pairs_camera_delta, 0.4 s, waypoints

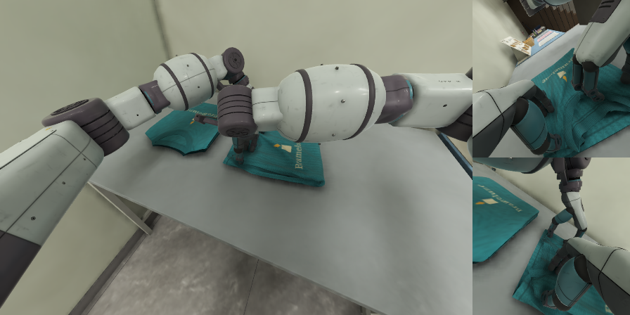R 30 -17 563, 1 70 71, 41 -65 64, 48, tips 21 24 153, 30 92 155, 6 93 155. L 80 -130 669, 0 69 72, -95 -22 21, 52, tips 21 -22 153, 30 -94 154, 6 -94 154. Base. Head 2 46. Camera 1223, 0 -70 -72

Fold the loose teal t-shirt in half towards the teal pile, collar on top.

R: position x=+0 y=+2 z=+3 grip=+1 thumb thumb_x=+0 thumb_y=+0 thumb_z=+0 index index_x=+0 index_y=+0 index_z=+0 middle middle_x=+0 middle_y=+0 middle_z=+0 | L: position x=+0 y=+2 z=+2 grip=-1 thumb thumb_x=+0 thumb_y=+0 thumb_z=+1 index index_x=+0 index_y=+0 index_z=+0 middle middle_x=+0 middle_y=+0 middle_z=+0 | base forward=+0 left=+0 turn_left=+0.0
